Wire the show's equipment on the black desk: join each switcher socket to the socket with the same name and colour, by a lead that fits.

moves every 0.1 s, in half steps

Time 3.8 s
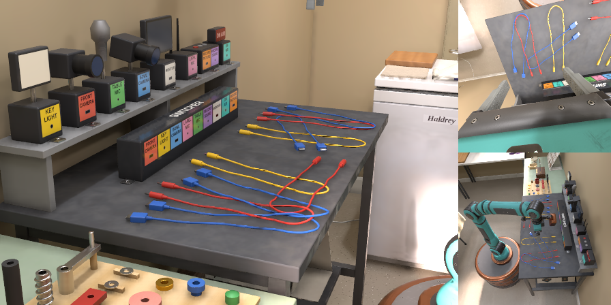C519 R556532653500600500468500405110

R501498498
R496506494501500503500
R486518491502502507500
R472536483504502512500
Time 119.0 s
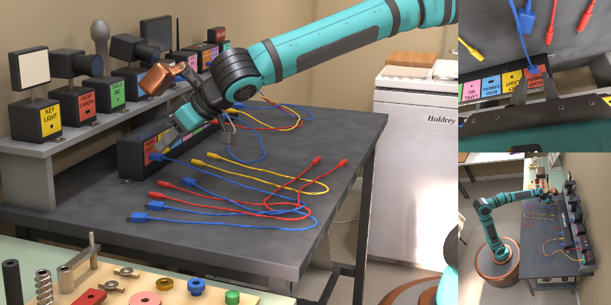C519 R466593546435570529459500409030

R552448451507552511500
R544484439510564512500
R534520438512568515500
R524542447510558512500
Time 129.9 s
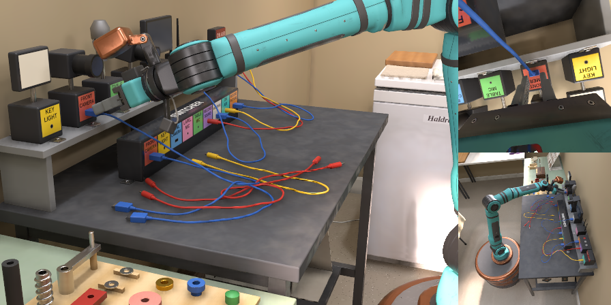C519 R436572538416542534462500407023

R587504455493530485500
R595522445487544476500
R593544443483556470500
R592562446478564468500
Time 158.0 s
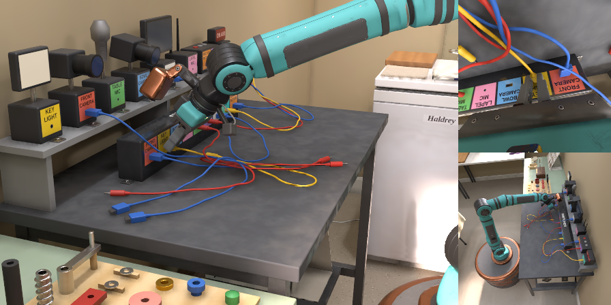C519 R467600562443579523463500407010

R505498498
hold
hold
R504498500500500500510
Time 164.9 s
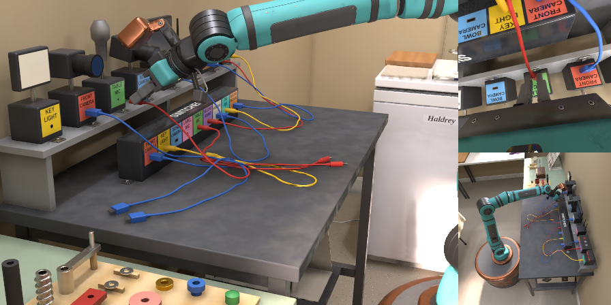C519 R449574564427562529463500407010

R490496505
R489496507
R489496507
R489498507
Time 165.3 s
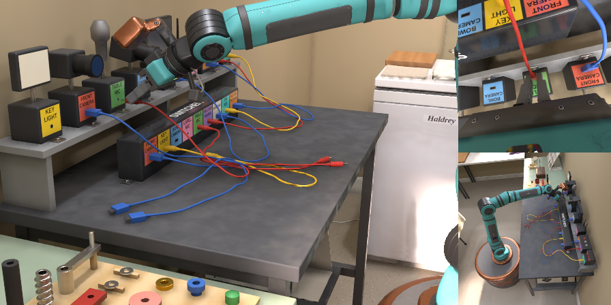C519 R447574565427562529463500407010

R489498507
R489498507
R489496507
R489496507
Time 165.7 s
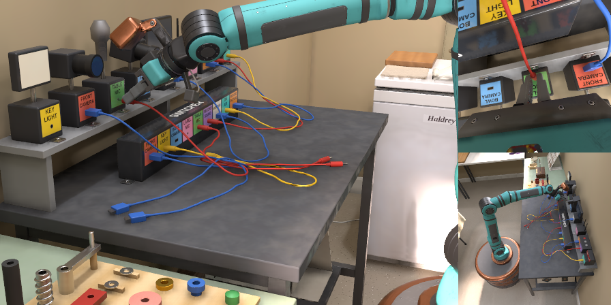C519 R445574566427563529463500407010

R490496505
R492496505
hold
hold
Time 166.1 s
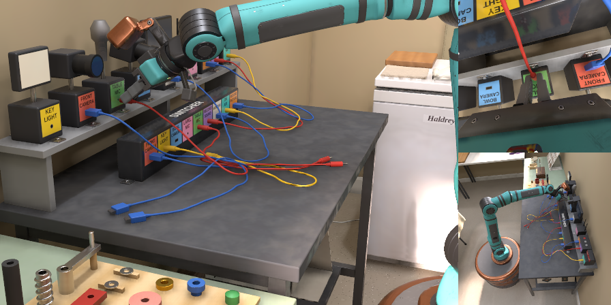C519 R443574566428563529463500407010

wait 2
R497498501
R495498502
R492498504
R490498505
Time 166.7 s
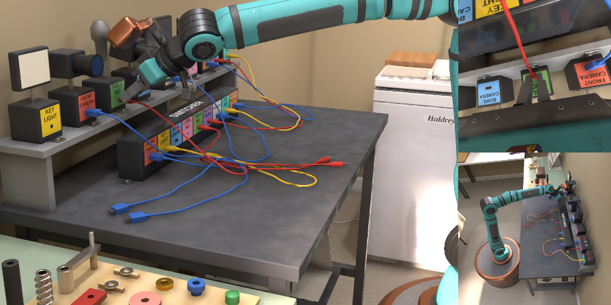C519 R443574566428563529463500407010

R490498505
R487500506
R487500506
R485500507
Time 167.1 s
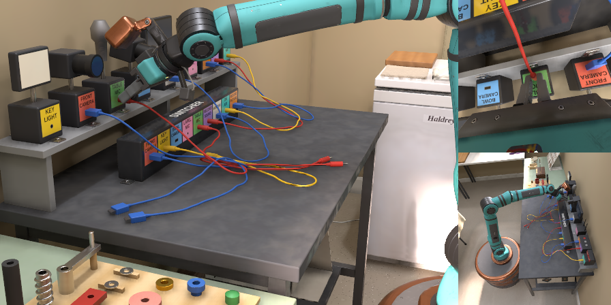C519 R442574567428563529463500407010

R485500507
R487500506
R485500505
R485502507
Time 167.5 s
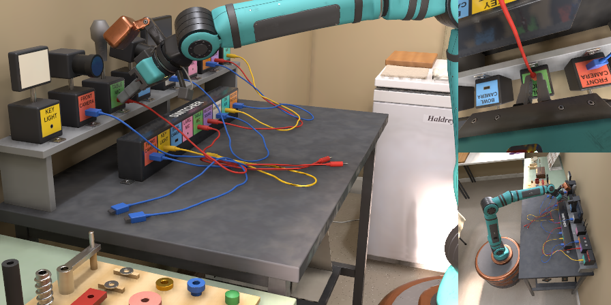C519 R442574567428564528463500407010

R483502506
hold
hold
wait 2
R495500502
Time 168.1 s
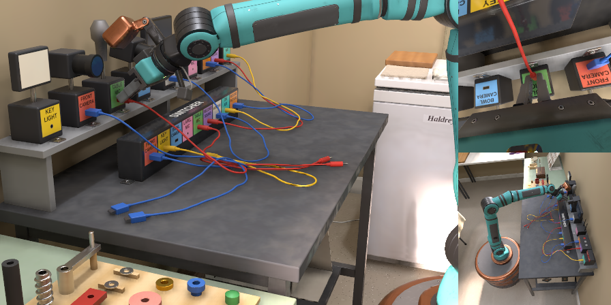C519 R441574567428564529463500407010

R503498499
R504498500
hold
hold
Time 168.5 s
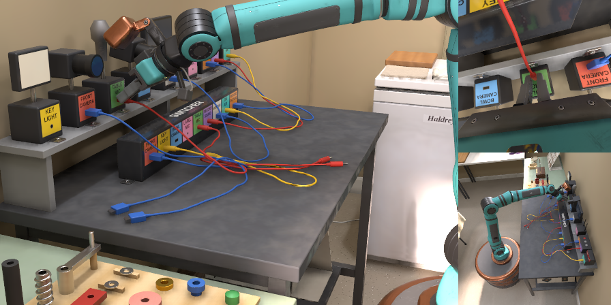C519 R441574567428563529463500407010

hold
R504496500500500500510
hold
hold
hold
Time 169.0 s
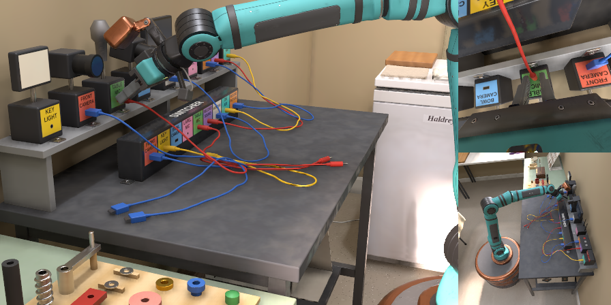C519 R442574567428563529463500407020

R510494497
R525486490498498499500
R544478478498494499500
R561470467497490497500
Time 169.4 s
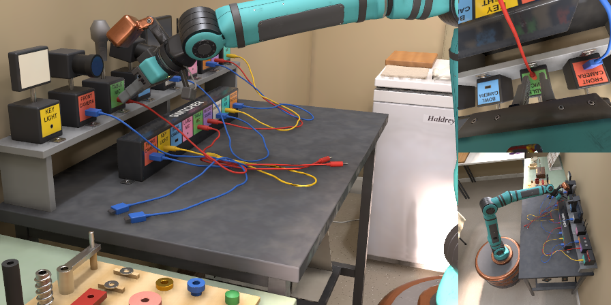C519 R444573565428563528464500407020

R567470446498482495517
R560478418497468490500
R547494389498454489500
R532506367497440486500
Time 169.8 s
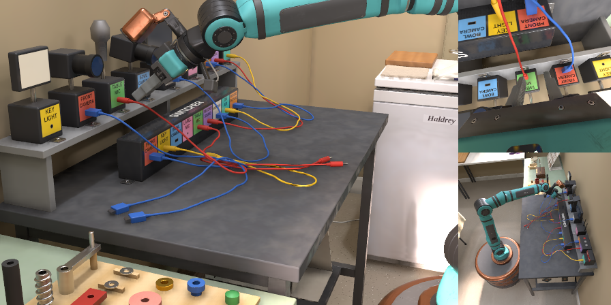C519 R454569554427566516478500402037

R519516356499434487500
R512524351499428487500
R506534357500428487500
R500548368499430491500
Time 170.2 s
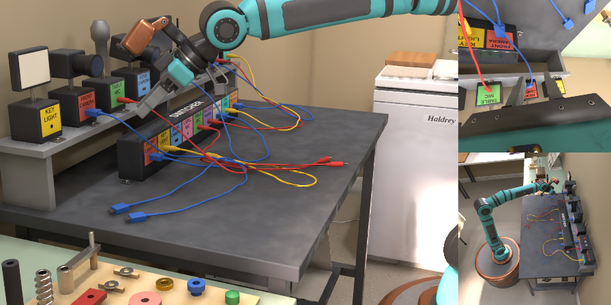C519 R456573531431572490514501401037

R491560384500434496500
R483574400498438499500
R479580413497442501500
R477582423497446503500
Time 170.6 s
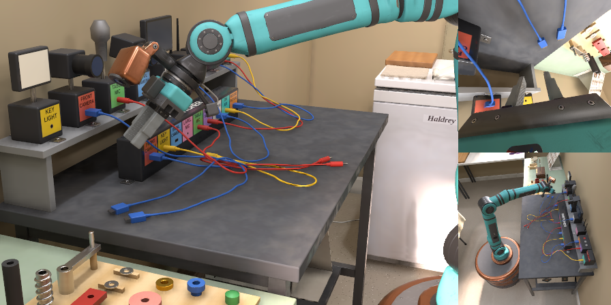C519 R454584514440573468547500412037

R477574434497452503500
R481560448497462503500
R487540465497474501500
R494522481
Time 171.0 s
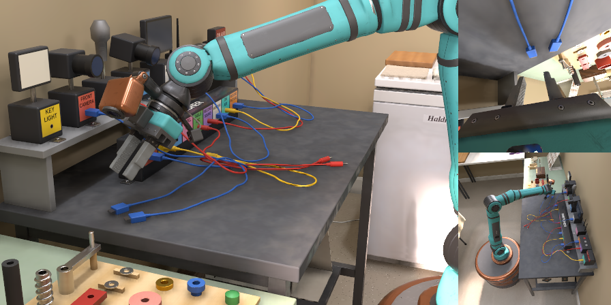C519 R450595504448572454566500425037

hold
hold
hold
hold
R502514501500498500500
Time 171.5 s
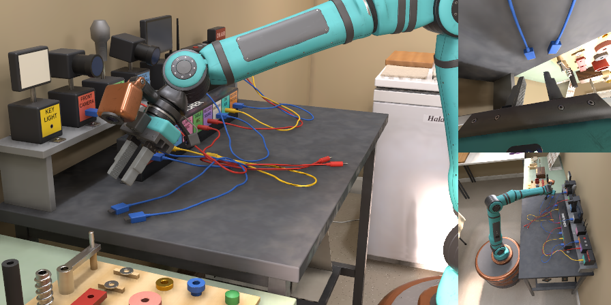C519 R450597503449572453568500427037

R500532500
R500552500
R499562497499498502500
R503558499
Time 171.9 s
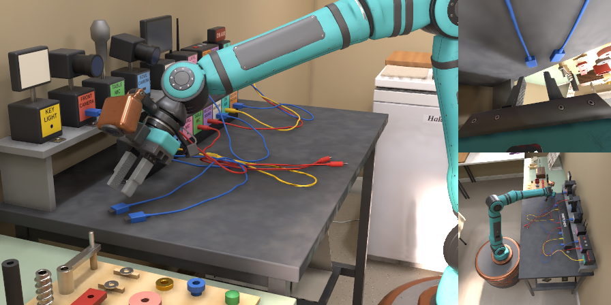C519 R450603503450572452569500427037

R502550501
R502530501
hold
hold
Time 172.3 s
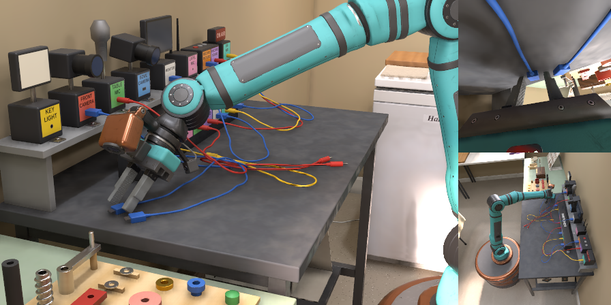C519 R449610503450572452569500428037

R502498501500500500462
hold
hold
hold
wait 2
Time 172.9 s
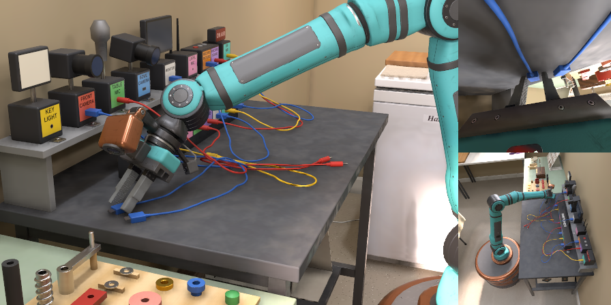C519 R449610503450572452569500428020

hold
hold
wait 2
R511480504500504500500
R523462506500510500500
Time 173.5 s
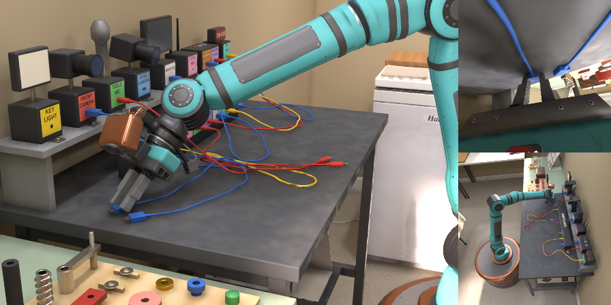C519 R450610503449572452568500427020

R537438509500518500500
R546424513500526500500
R554414520500532500500
R560414533500538500500
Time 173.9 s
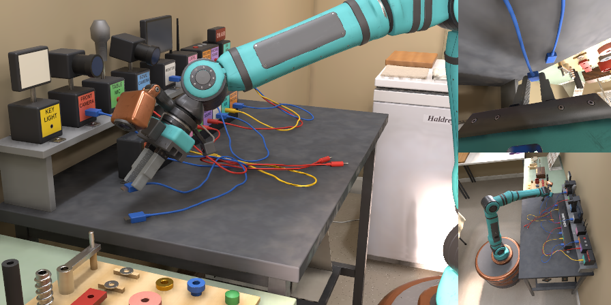C519 R457598505443572460558500418020

R567422555500544500500
R573432580500552500500
R576442600500558500500
R578452614500562500500
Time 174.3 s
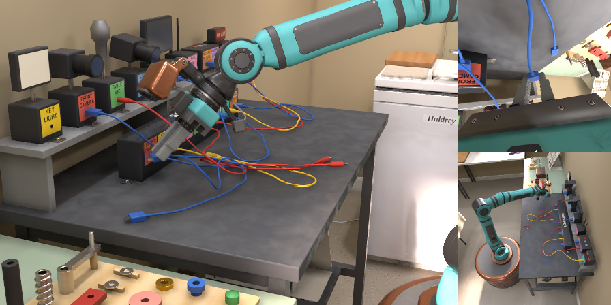C519 R468588517435572477533499406020

R577458620502562501500
R573464625502562501500
R562474632502560501500
R550482638502556501500
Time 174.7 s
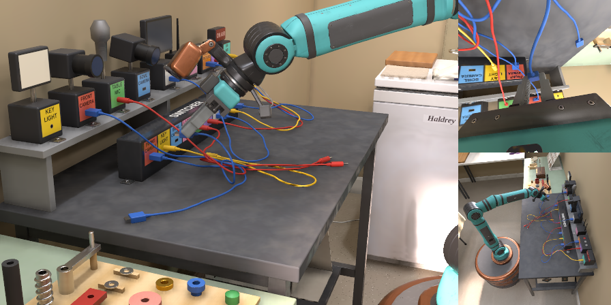C519 R479583536430572499500499400020

R530496639503550499500
R517506638503544499500
R505514636501540498500
R501522630500536500500
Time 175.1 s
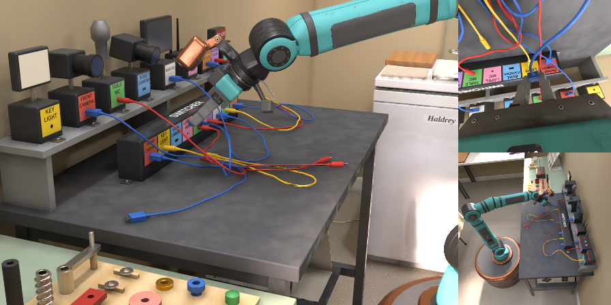C519 R482584558432572516476499403020

R495536611502530501500
R491550588502522501500
R487562559502514501500
R486566538
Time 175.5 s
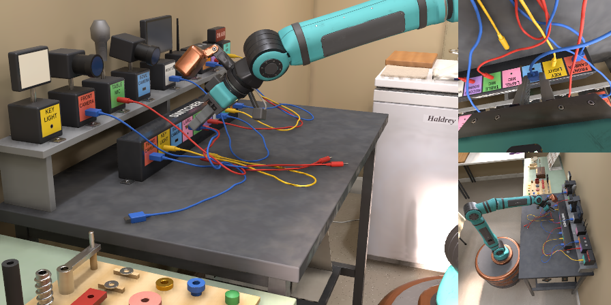C519 R480592572435572524465499406020

R488562521
R491552514501502503500
R495534509
hold
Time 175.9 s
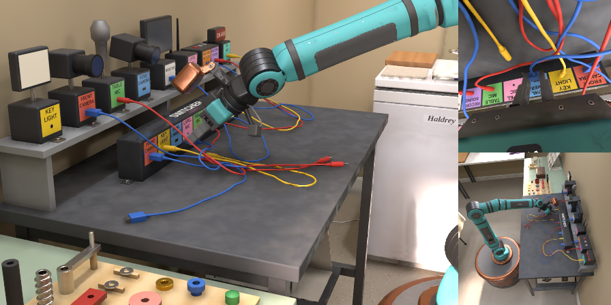C519 R478600574434571525464500407020

R499504502500500500500
hold
hold
hold
R500496500
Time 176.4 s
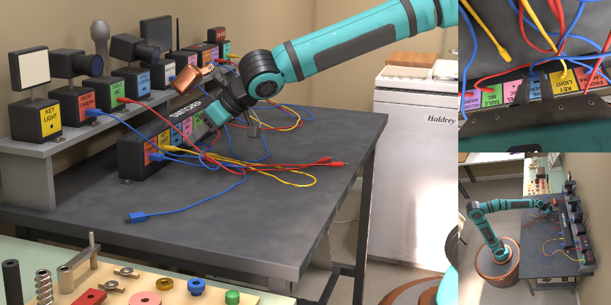C519 R478600574434571525464500407020

R497496503
R492496504
R490498505
R488498504
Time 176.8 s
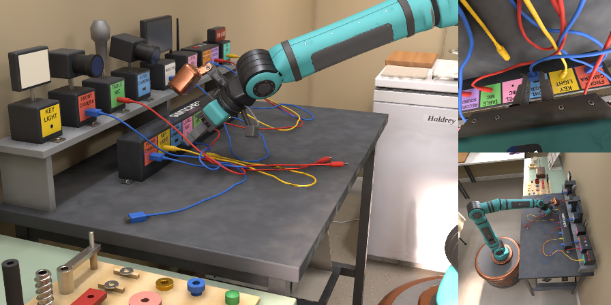C519 R477600575434571525464500407020

R490498505
R490496505
R490496505
R490498505
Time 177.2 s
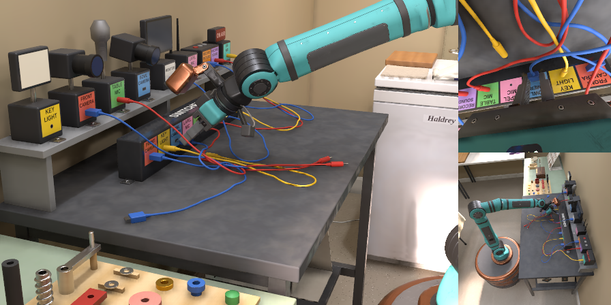C519 R475600575434571525464500407020

R490498505
R490498505
R492498504
R490498505
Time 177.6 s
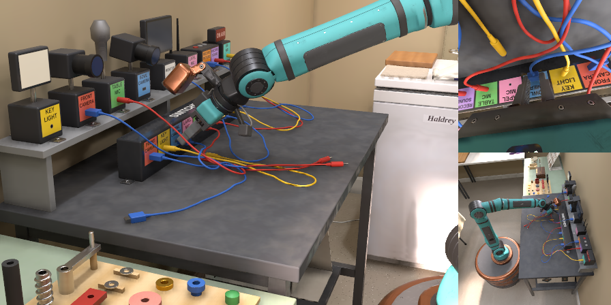C519 R474600576435572525464500407020

R490498503
R488498504
R488500504
R486500503501500503500
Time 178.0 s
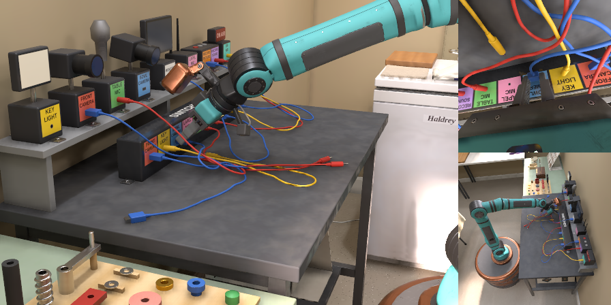C519 R473600576435572525464500407020

R488500504
R490500505
R490500503
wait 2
R497500501
R503498499
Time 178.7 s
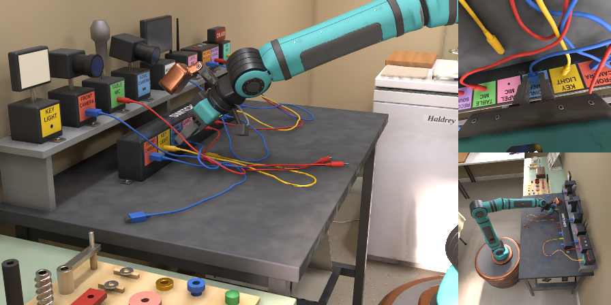C519 R472600576435572526463500407020

R505498498
hold
hold
R503498499500500500510
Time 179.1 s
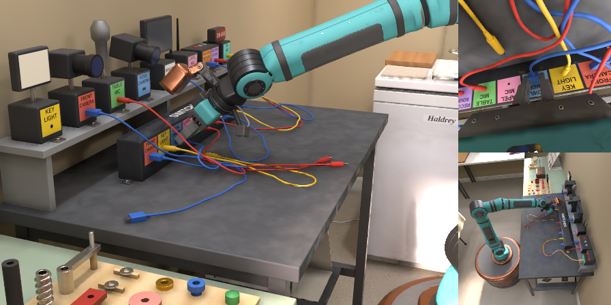C519 R472600576434571526463500407020

hold
hold
hold
R504494500
R516482497
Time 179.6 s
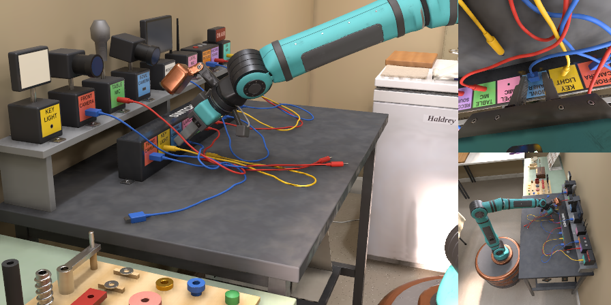C519 R472600576435571526463500407030

R530466494
R548450492499500502500
R563444491499502502493
R576462496499504502500
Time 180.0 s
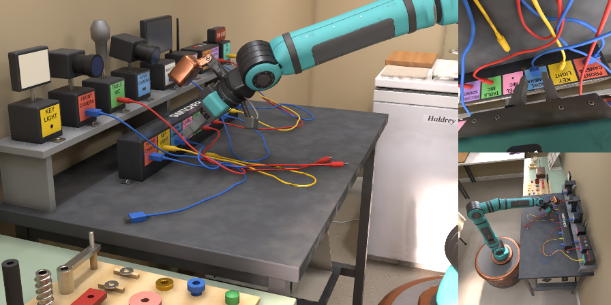C519 R478594575434571526463500407028

R584486499501508503500
R586518504501510503500
R581538506501512503500
R569546508501510503500
